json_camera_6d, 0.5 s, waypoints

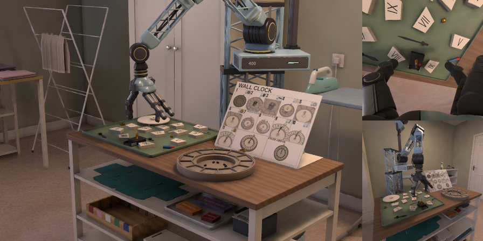R -162 -19 2314, 6 97 24, 86 8 -51, 120, tips 0 -75 176, 30 125 157, 0 69 178, -30 125 157. Base. Camera 708, 0 -97 -26
{"arm": {"position": [-0.162, -0.019, 2.314], "rotation": [0.514, -0.233, 0.826, 0.856, 0.075, -0.511], "gripper": 0.120, "thumb": [0.000, -0.075, 0.176], "index": [0.030, 0.125, 0.157], "middle": [0.000, 0.069, 0.178], "ring": [-0.030, 0.125, 0.157]}, "base": [0.000, 0.000, 0.000]}

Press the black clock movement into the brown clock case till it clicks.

{"arm": {"position": [-0.195, 0.014, 2.303], "rotation": [0.514, -0.219, 0.830, 0.856, 0.066, -0.513], "gripper": 0.088, "thumb": [0.000, -0.061, 0.176], "index": [0.030, 0.125, 0.157], "middle": [0.000, 0.048, 0.178], "ring": [-0.030, 0.124, 0.157]}, "base": [0.000, 0.000, 0.000]}
